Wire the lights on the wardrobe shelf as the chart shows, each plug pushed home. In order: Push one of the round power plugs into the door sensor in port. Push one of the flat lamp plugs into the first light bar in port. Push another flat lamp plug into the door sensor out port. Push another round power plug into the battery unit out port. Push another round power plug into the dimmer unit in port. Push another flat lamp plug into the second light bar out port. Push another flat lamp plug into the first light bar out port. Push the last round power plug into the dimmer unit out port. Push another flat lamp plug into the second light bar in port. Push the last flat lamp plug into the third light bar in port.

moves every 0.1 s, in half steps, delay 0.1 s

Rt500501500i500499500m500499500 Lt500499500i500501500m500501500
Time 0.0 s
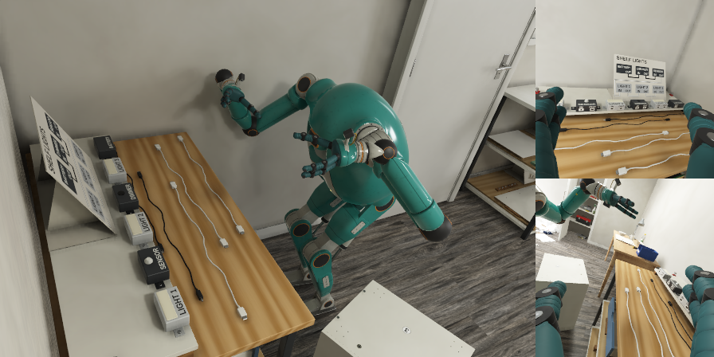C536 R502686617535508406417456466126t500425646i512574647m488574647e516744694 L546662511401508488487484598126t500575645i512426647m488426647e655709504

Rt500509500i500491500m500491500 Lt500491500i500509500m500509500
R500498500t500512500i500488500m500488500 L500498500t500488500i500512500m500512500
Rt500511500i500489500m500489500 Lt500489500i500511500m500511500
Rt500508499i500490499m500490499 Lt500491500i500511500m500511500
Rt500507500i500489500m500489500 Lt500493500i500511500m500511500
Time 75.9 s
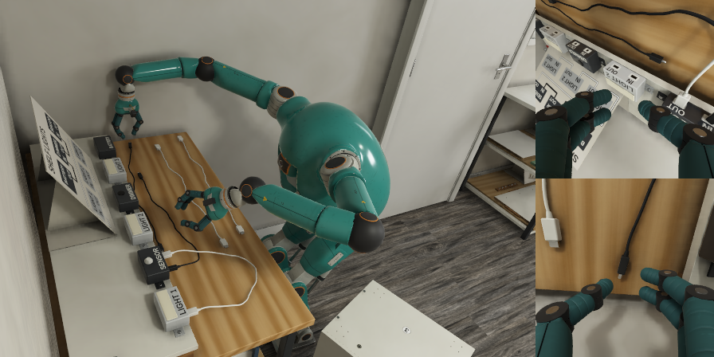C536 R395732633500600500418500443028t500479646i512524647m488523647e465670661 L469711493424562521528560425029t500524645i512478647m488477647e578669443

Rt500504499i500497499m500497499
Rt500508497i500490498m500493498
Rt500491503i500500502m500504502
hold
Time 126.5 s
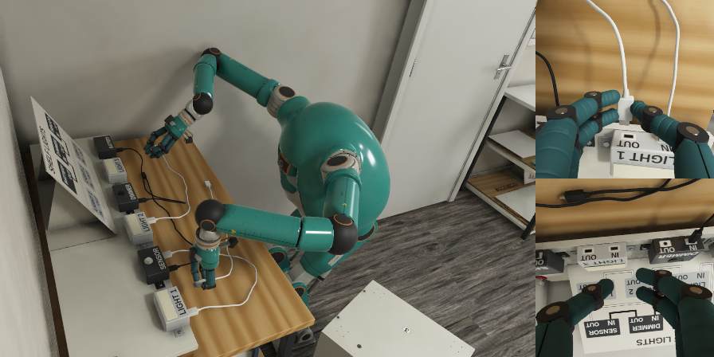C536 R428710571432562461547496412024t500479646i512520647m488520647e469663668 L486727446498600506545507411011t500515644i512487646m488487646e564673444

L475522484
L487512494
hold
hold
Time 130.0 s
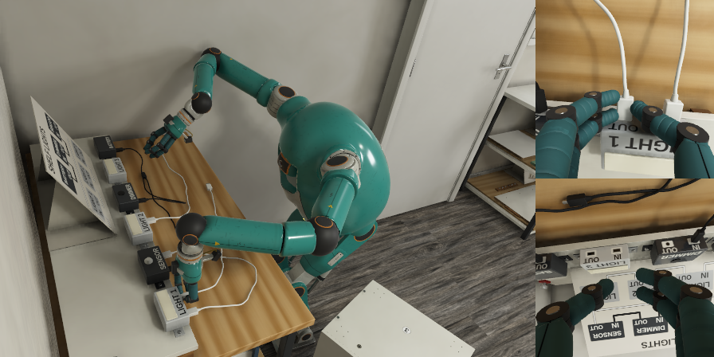C536 R427711573433564463543492410024t500479646i512520647m488520647e470663669 L478732441498600506545506411011t500515644i512486646m488486646e554677446

R487508518484534457500 Lt500502500i500498500m500498500
R486508518484542453500 Lt500503500i500497500m500497500
R485508516485548448500e494490483 Lt500506500i500493500m500492500
R487508516487554447500 L500500500t500508501m500492500
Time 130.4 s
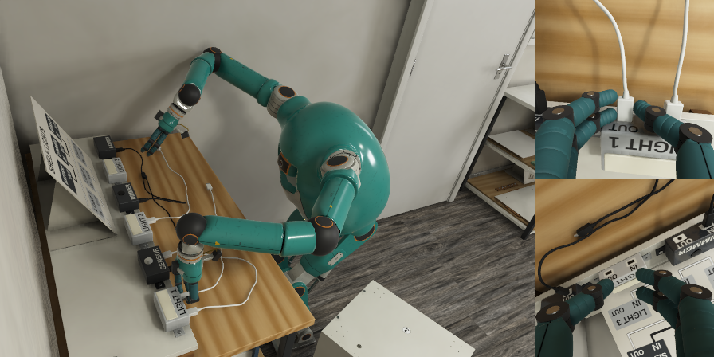C536 R425713577448580471510472405024t500479646i512520647m488520647e470663669 L478732441498600506545506411018t500519645i512483647m488484647e554677446

R487510516490558450500 L500496500t500504501m500492500
R487514516495560453500 L503484503m500494500
R486514514499560453500 L507466508m500499500
R486512514503562456500 L512456525m500502500
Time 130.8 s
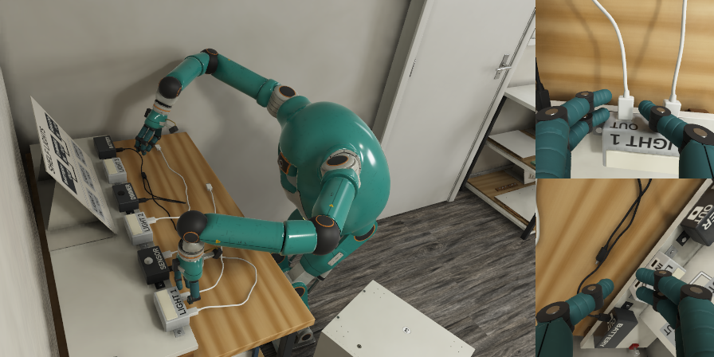C536 R422716581470594484457472414024t500479646i512520647m488520647e467662662 L479730442498600506545506411030t500524646i512478647m488475647e554676446

R488514513507562461500e485498450 L512452549
R490518512509556467500 L503464582e499484503
R489522511509548473500 L493478607503504501500e489484506
R492530507508532482500 L489486619507512506500e489494504
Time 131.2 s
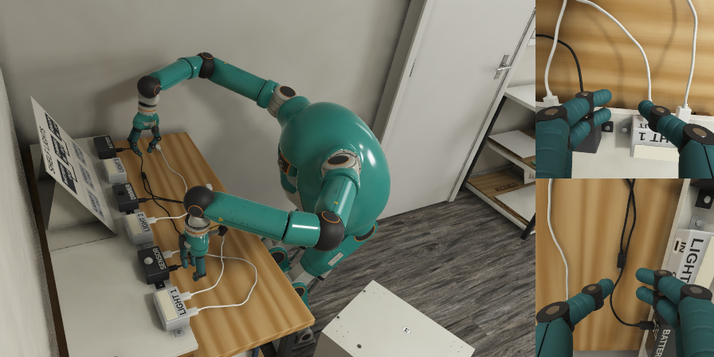C536 R420719584494600496419493442024t500479646i512520647m488520647e463663651 L480721455498600506545506411029t500524646i512478647m488477647e556673446

R496534506505516492500 L489488619511520513500e493500503
R497520503501506497500 L491488619515532522500
R500506500500502500500 L491488619518540530500
L491486619518544536500
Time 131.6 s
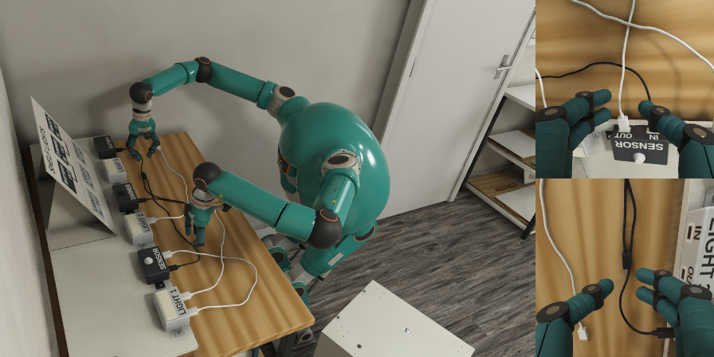C536 R419725586500600500412500452024t500479646i512520647m488520647e462666647 L478718482487598516526519405029t500524646i512478647m488478647e554672447

R500500500 L491488617517546540500
L489488618516546543500
L489490618512544544500e496518500
L489490619509542548500e486520503
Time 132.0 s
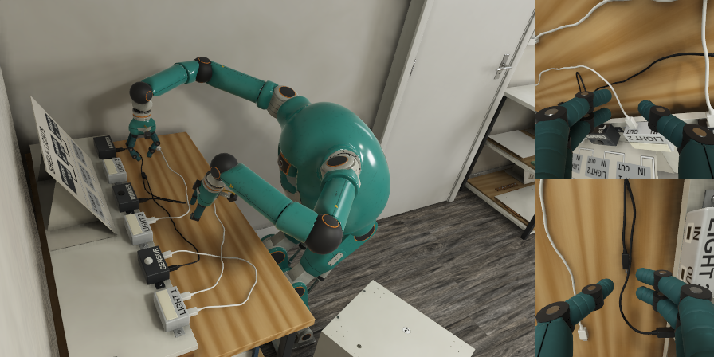C536 R419724586500600500412500452024t500479646i512520647m488520647e462665647 L475715509467588535486532406029t500524646i512478647m488478647e555675446

R500500500 L489490619508540548500e475524507
L489490619505536547500e462530512
L491490617502532546500e451534518
L492492610503522535500e438532530
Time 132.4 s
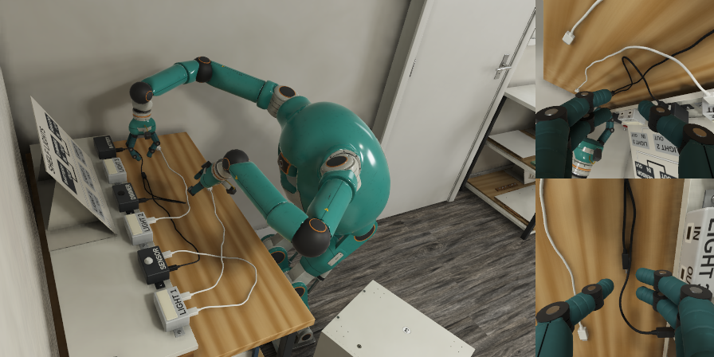C536 R419724586500600500412500452024t500479646i512520647m488520647e462665647 L472712535451571550449524417029t500524646i512478647m488478647e549680448

L492492597502514523500e432526536
L492492580500508513500e437516537
L494494558500502506500
L496496529
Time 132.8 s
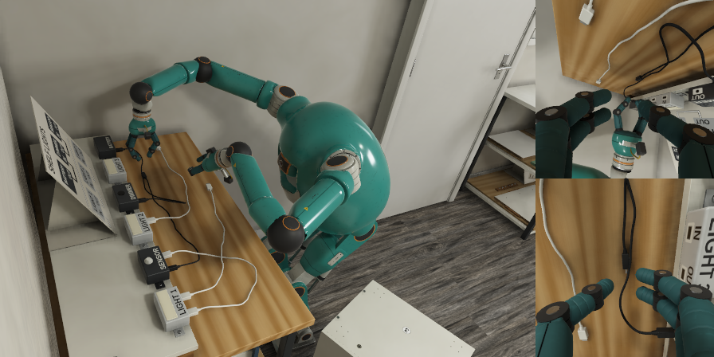C536 R419725586500600500412500452024t500479646i512520647m488520647e462665647 L471710556445562556438516423029t500524646i512478647m488478647e535686455

L499500509
hold
hold
R508506488
R520514473
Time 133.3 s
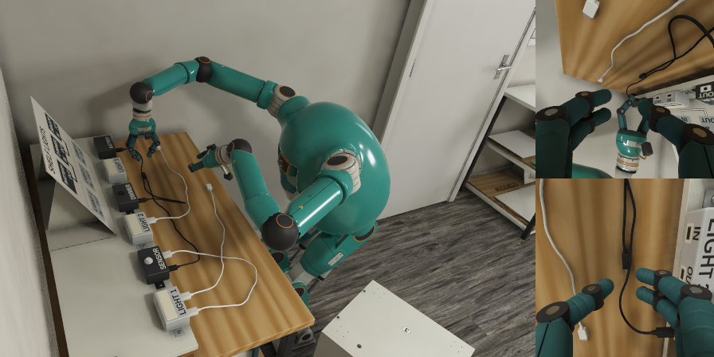C536 R419724585500600500412500452024t500479646i512520647m488520647e462665647 L470710558445562556439515422029t500524646i512478647m488478647e532686457

R529522459
R534528453
R535536451
R534542453
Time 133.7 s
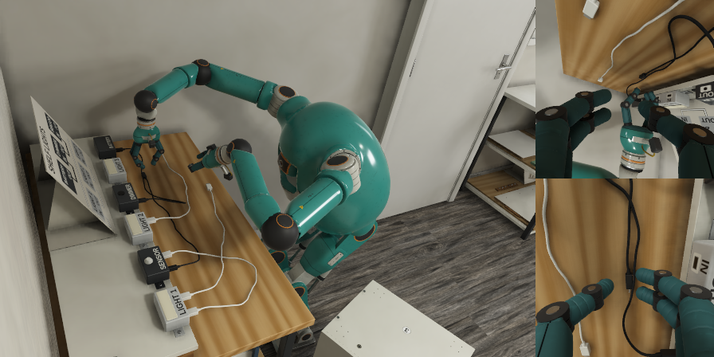C536 R425729578500600500412500452024t500479646i512520647m488520647e461667643 L470710558445562556439515422029t500524646i512478647m488478647e532686457

R523548466
R512548481499500498500
R506538493
R502528499
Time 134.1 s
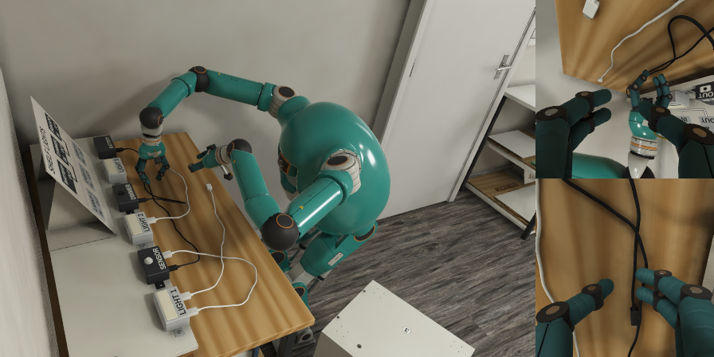C536 R430739570500600500412500452024t500479646i512520647m488520647e460672638 L470710558445562556439515422029t500524646i512478647m488478647e532686457

R500518500
R498510501
R496506500
R494502500
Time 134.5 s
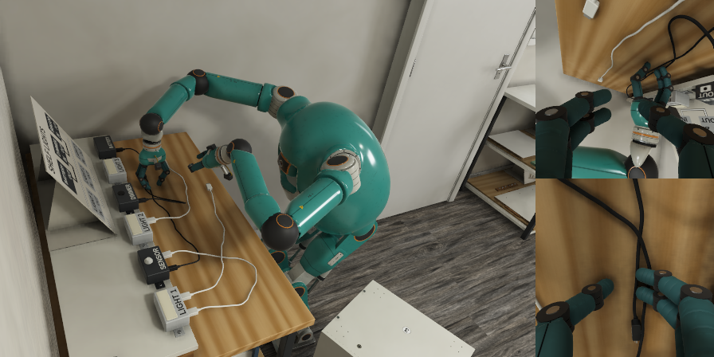C536 R430743570500600500412500452024t500479646i512520647m488520647e459674638 L470710558445562556439515422029t500524646i512478647m488478647e532686457

R486500503
R480500510
R480500520
R479500529e502492516
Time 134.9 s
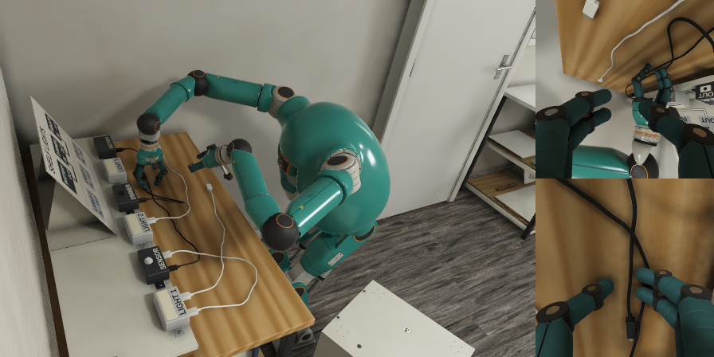C536 R428744571500600500412500452024t500479646i512520647m488520647e459675638 L470710558445562556439515422029t500524646i512478647m488478647e532686457

R479500534
R479500534
R481500535
R482500532
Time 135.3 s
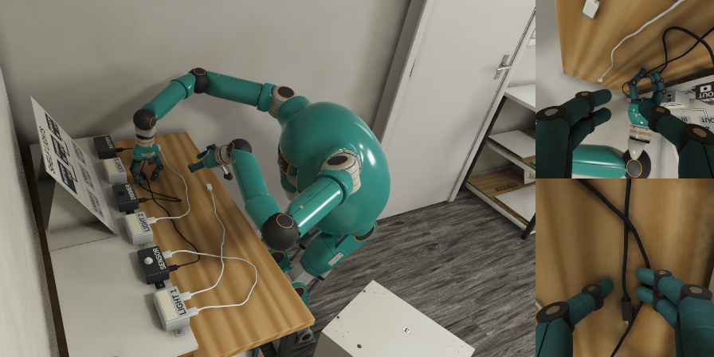C536 R423744577501600500412500452024t500479646i512520647m488520647e460674642 L470710558445562556439515422029t500524646i512478647m488478647e532686457

R486500526
R488500519
R493504511
R499506503
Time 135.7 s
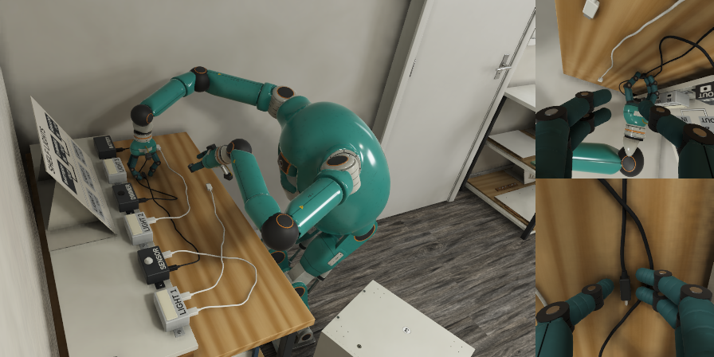C536 R420744583501600500412500452024t500479646i512520647m488520647e460674646 L470710558445562556439515422029t500524646i512478647m488478647e532686457

hold
hold
R503502501t500506500i500495500m500495500
R503500501503498501500
Ri500495500
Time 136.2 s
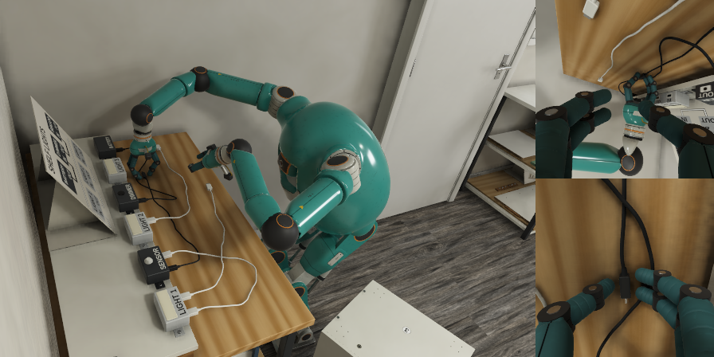C536 R420744584500600500412500452020t500482646i512518647m488518647e460675646 L470710558445562556439515422029t500524646i512478647m488478647e532686457

R501502497t500506500i500495500m500495500
Rt500505500i500495500m500495500
R499504498t500505500i500495500m500495500
Rt500502499i500499499m500499499
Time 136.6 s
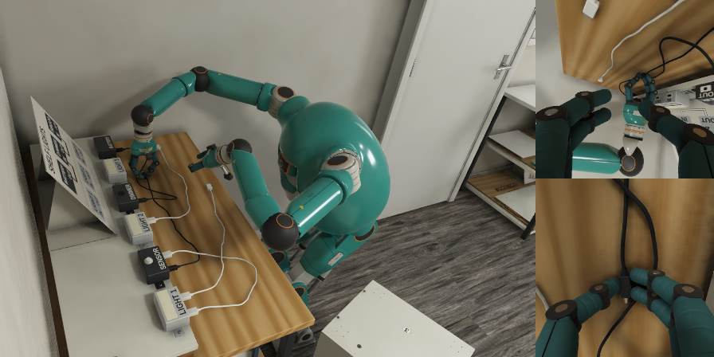C536 R420744584500600501413500451009t500487646i512513647m488513647e460674646 L470710558445562556439515422029t500524646i512478647m488478647e532686457

R500504500t500519491i500486494m500487494
Rt500534477i500474486m500474486
Rt500543465i500465478m500465478
Rt500541467
Rt500539468i500465478m500465478
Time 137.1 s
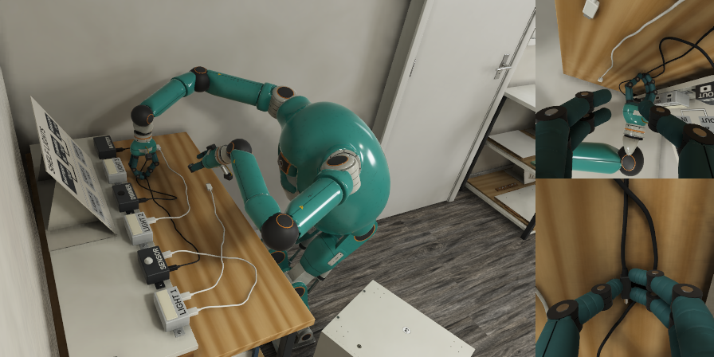C536 R420744584500600501413500451005t500490644i512512646m488512646e460675646 L470710558445562556439515422029t500524646i512478647m488478647e532686457

Rt500539469i500464478
hold
R500498500
R500484500
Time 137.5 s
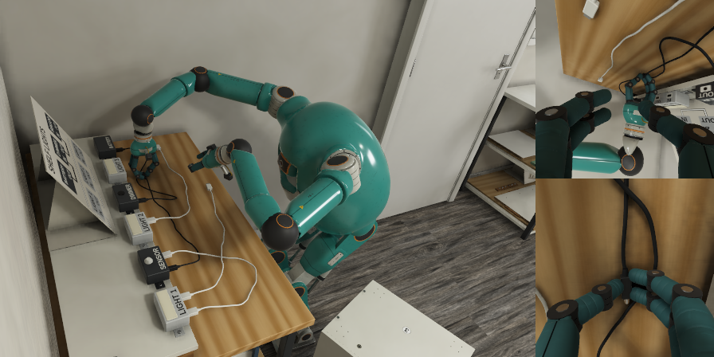C536 R420744584500600501413500451005t500491644i512512646m488512646e460675646 L470710558445562556439515422029t500524646i512478647m488478647e532686457

R499466498
R499446498500498500500
R501432497500490500500
R506430487500462500500e502468493
